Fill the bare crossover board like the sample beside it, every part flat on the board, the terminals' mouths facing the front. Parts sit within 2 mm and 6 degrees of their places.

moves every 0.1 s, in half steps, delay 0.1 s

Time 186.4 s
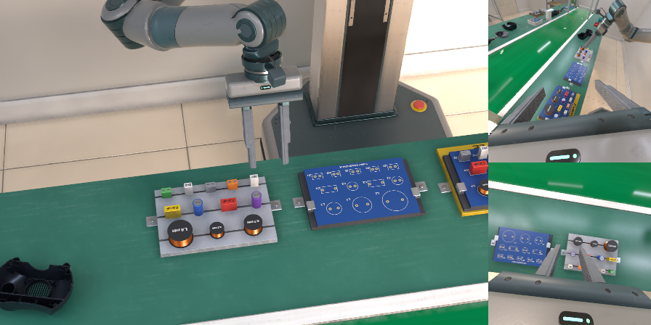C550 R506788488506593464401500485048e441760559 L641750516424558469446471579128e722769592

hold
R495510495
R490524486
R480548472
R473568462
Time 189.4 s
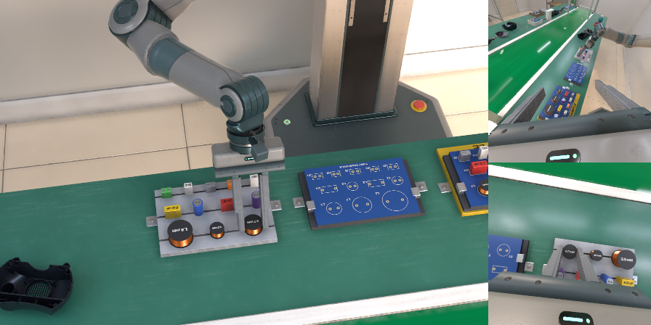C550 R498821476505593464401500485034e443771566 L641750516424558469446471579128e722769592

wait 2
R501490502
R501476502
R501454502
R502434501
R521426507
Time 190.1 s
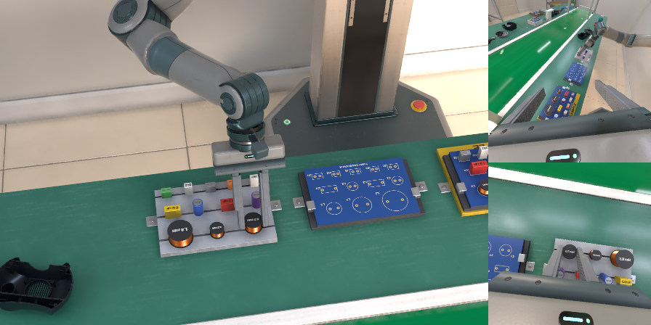C550 R499818476505593464401500485034e442770565 L641750516424558469446471579128e722769592

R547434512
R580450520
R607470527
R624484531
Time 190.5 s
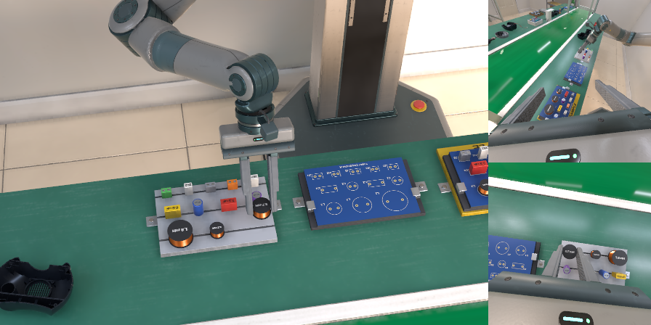C550 R504808477505593464401500486034e444768561 L641750516424558469446471579128e722769592

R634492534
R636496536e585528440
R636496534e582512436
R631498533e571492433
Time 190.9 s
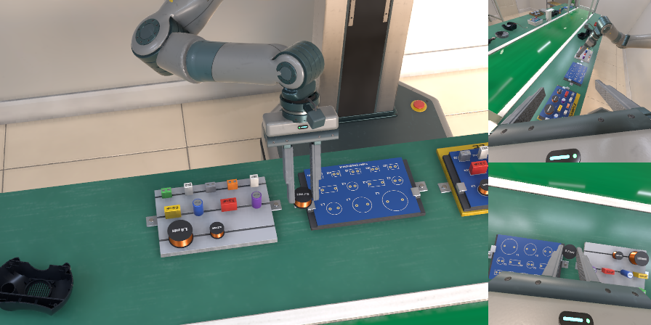C550 R525807482505593464401500485032e456773552 L641750516424558469446471579128e722769592

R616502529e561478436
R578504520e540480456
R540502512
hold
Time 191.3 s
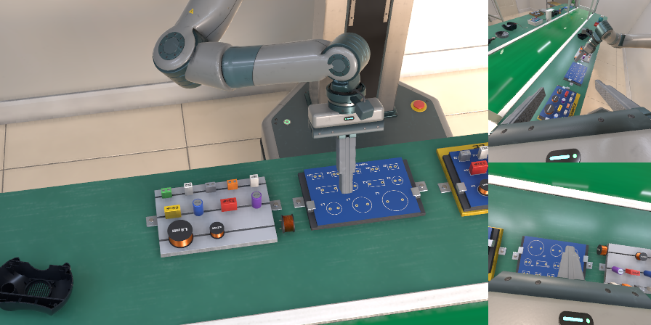C550 R544807486505593464401499485000e467771542 L642750516424558469446471579128e722769592

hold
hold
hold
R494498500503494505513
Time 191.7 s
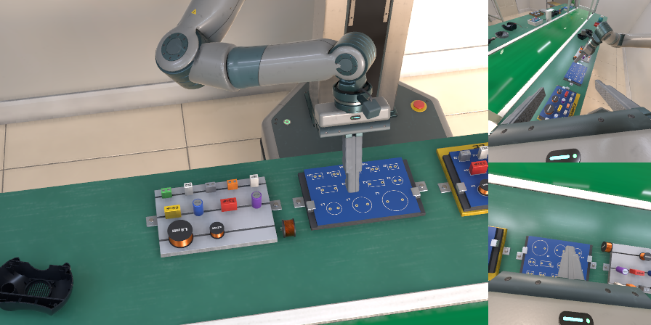C550 R546807487505593464401500485000e468771541 L641750516424558469446471579128e722769592

R489500499507486511525
R485500498512476515500
R481502497516468521512e501462475
R478502496518464522500e502454470
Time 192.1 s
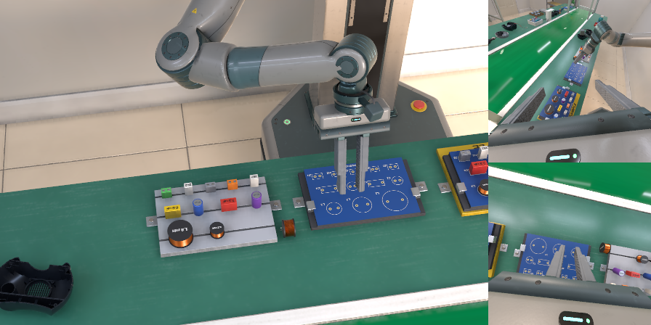C550 R545807487503594466402497481025e468769540 L642750516424558469446471579128e722769592

R476500494519462524513e504446468
R474500495519462524500e508450469
R474500495519462524500e508446469
R474502495519462524500e510442468
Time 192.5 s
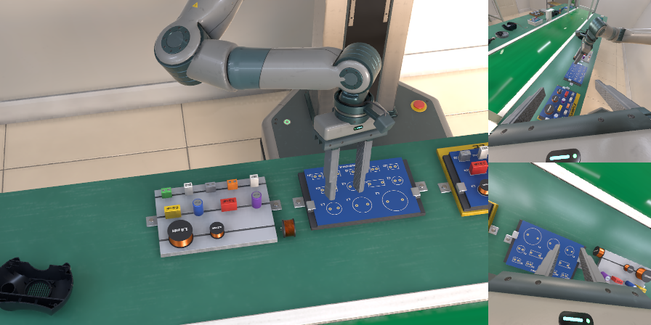C550 R541808485496597477410487459050e468761535 L642750516424558469446471579128e722769592

R473502493519462524500e511434466
R473502493519462524500e516438467
R473502493519462526500e521448470
R473504493519462526500e523452471
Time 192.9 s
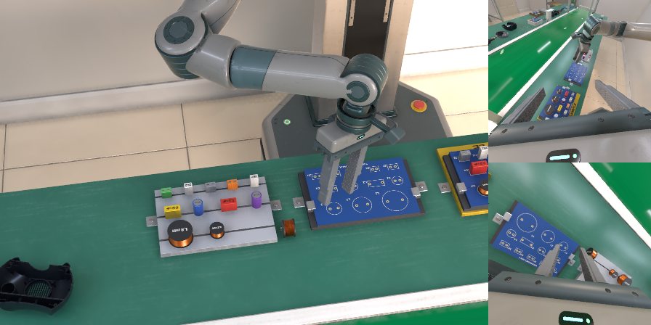C550 R537809484487598485423481439050e469751530 L642750516424558469446471579128e722769592

R473504493519462524500e524452473
R473504493517462524500e526448472
R473504491517462524500e526448474
R473506491519462524500e532458475
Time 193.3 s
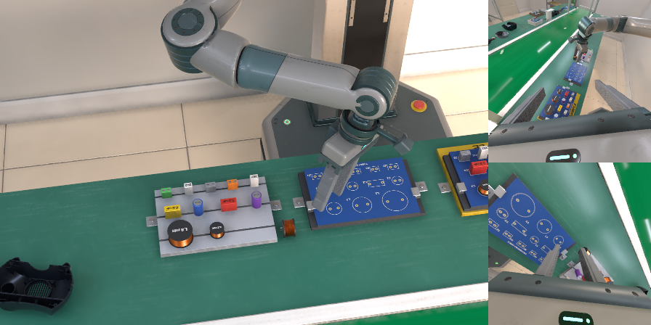C550 R533810483476597492441479422050e473744526 L642750516424558469446471579128e722769592

R473506491519464524500e533462477
R475508490519464524500e539462475
R472506489517462526500e539466477
R474508488519462526500
